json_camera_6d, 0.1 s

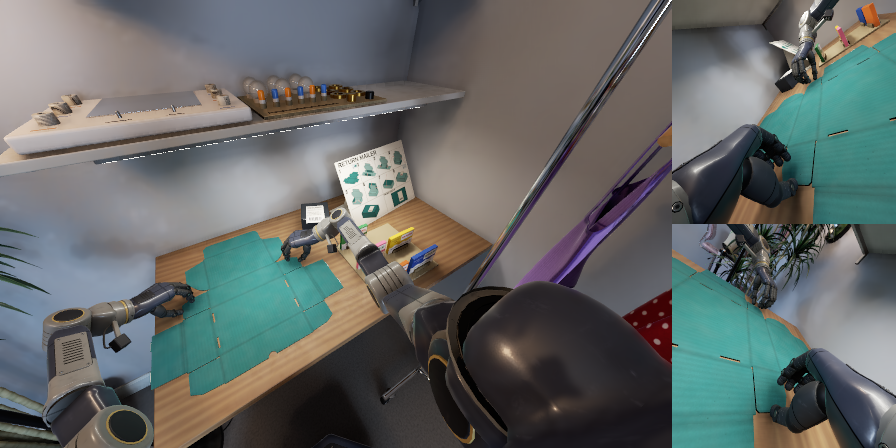R -155 126 827, -34 74 59, -94 -22 -27, 28, tips 14 24 125, 21 67 125, 4 67 125, -12 68 122, -28 70 109. L -463 248 683, 17 53 83, -48 78 -40, 25, tips 15 -27 125, 21 -67 125, 4 -68 126, -12 -68 122, -28 -70 109. Base. Camera 651, 0 -77 -64
{"right": {"position": [-0.155, 0.126, 0.827], "rotation": [0.069, 0.641, -0.764, -0.939, -0.218, -0.268], "gripper": 0.028, "thumb": [0.014, 0.024, 0.125], "index": [0.021, 0.067, 0.125], "middle": [0.004, 0.067, 0.125], "ring": [-0.012, 0.068, 0.122], "little": [-0.028, 0.070, 0.109]}, "left": {"position": [-0.463, 0.248, 0.683], "rotation": [0.863, 0.324, -0.387, -0.475, 0.782, -0.403], "gripper": 0.025, "thumb": [0.015, -0.027, 0.125], "index": [0.021, -0.067, 0.125], "middle": [0.004, -0.068, 0.126], "ring": [-0.012, -0.068, 0.122], "little": [-0.028, -0.070, 0.109]}, "base": [0.000, 0.000, 0.000]}

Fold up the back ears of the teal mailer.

{"right": {"position": [-0.173, 0.135, 0.820], "rotation": [0.069, 0.640, -0.766, -0.937, -0.222, -0.270], "gripper": 0.027, "thumb": [0.016, 0.026, 0.125], "index": [0.021, 0.067, 0.125], "middle": [0.004, 0.067, 0.124], "ring": [-0.012, 0.068, 0.122], "little": [-0.028, 0.071, 0.109]}, "left": {"position": [-0.479, 0.256, 0.677], "rotation": [0.863, 0.322, -0.389, -0.474, 0.783, -0.403], "gripper": 0.027, "thumb": [0.016, -0.025, 0.125], "index": [0.021, -0.067, 0.125], "middle": [0.004, -0.068, 0.125], "ring": [-0.012, -0.068, 0.122], "little": [-0.028, -0.069, 0.109]}, "base": [0.000, 0.000, 0.000]}
